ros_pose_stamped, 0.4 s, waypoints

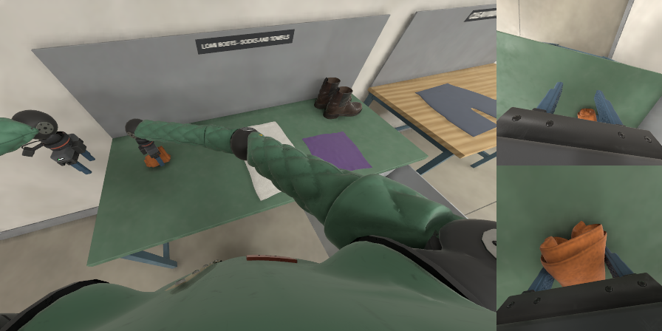R 743 396 211, -1 0 -100, -85 -53 1, 80. L 619 587 362, 0 -1 -100, 98 19 0, 60. Base. Head -8 54. Camera 135 0 916, 58 -9 -81, -14 -99 1
right_pose: {position: {x: 0.7434, y: 0.3955, z: 0.2115}, orientation: {x: 0.875, y: -0.484, z: -0.002, w: 0.003}}
right_gripper: {position: 0.0800}
left_pose: {position: {x: 0.6193, y: 0.5869, z: 0.3616}, orientation: {x: 0.637, y: 0.771, z: -0.003, w: 0.001}}
left_gripper: {position: 0.0603}
base: {forward: 0.0000, left: 0.0000, turn_left: 0.000}
head: {pan: -0.140, tilt: 0.942}

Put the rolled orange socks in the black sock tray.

right_pose: {position: {x: 0.7436, y: 0.3956, z: 0.2107}, orientation: {x: 0.875, y: -0.484, z: -0.001, w: 0.001}}
right_gripper: {position: 0.0740}
left_pose: {position: {x: 0.6195, y: 0.5868, z: 0.3616}, orientation: {x: 0.637, y: 0.771, z: -0.003, w: 0.001}}
